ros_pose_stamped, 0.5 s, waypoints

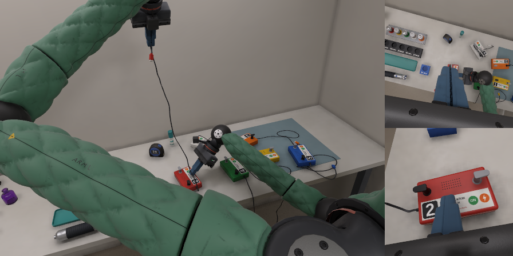R 799 235 51, -12 70 -70, 99 16 0, 0. L 806 322 628, 45 7 -89, 5 -100 -5, 1. Camera -66 406 845, 82 -18 -54, -26 -96 -8
right_pose: {position: {x: 0.7989, y: 0.2351, z: 0.0505}, orientation: {x: -0.597, y: -0.703, z: -0.249, w: 0.295}}
right_gripper: {position: 0.0000}
left_pose: {position: {x: 0.8062, y: 0.3223, z: 0.6281}, orientation: {x: -0.972, y: -0.018, z: -0.233, w: 0.031}}
left_gripper: {position: 0.0009}

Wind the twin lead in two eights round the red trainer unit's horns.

right_pose: {position: {x: 0.7979, y: 0.2357, z: 0.0358}, orientation: {x: -0.599, y: -0.702, z: -0.249, w: 0.292}}
left_pose: {position: {x: 0.9057, y: 0.3301, z: 0.6361}, orientation: {x: -0.970, y: -0.023, z: -0.241, w: 0.030}}
left_gripper: {position: 0.0002}
